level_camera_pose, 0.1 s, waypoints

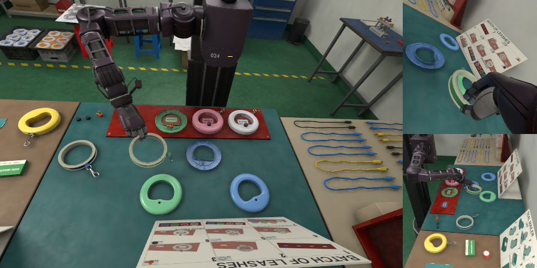R -155 522 406, 3 100 -5, 64 -5 -77, 7, tips 13 28 104, 20 48 106, 6 47 106, -9 35 47, -18 35 43. Base. Camera 648, 8 77 63, 100 -10 0
R461630351503600495564495423007t500500500i500500500m500500500r500500500l500500500 B500500500

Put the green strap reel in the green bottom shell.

R465631359505600496576493435000t501511497i499493498m499494497r501499501l501499501 B501500500
